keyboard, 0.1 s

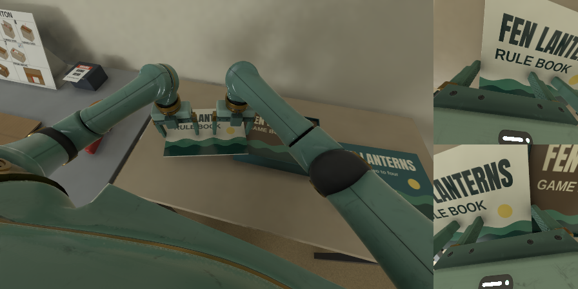R 50 474 353, -6 100 -2, 100 6 4, 103. L -125 474 346, 6 100 0, 100 -6 5, 103. Base. Camera 564, 0 85 53, 100 0 0

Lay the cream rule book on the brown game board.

R> x3 L> x3
